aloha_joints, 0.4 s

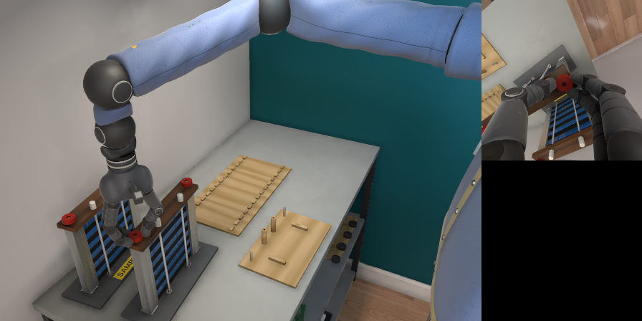R joints 95 9 -102 85 -80 6 110, 787 104 274, 0 0 -100, 55 83 -1, 20, tips 0 -20 177, 15 24 178, -15 20 178. Torso joints 865. Base. Camera 217 637 907, 41 -75 -52, -88 -47 -2
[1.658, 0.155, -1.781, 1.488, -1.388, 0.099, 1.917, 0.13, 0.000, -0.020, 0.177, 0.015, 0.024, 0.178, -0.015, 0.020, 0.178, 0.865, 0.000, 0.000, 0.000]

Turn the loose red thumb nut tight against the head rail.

[1.617, 0.162, -1.712, 1.481, -1.439, 0.054, 2.552, 0.03, 0.000, -0.011, 0.174, 0.015, 0.017, 0.176, -0.015, 0.014, 0.176, 0.863, 0.000, 0.000, 0.000]
